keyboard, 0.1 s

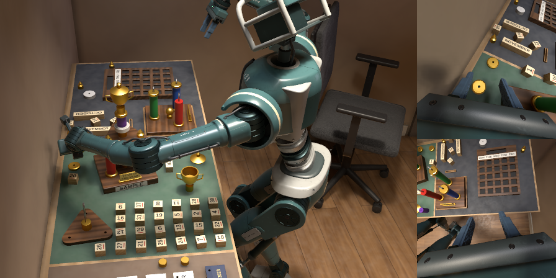R 24 927 1963, -45 88 -14, -29 0 96, 54. L -421 1124 1404, -25 72 64, 93 0 36, 58. Base. Camera 1202, 2 60 80, 100 -4 0

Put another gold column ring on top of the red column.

L> a1 f6 s1
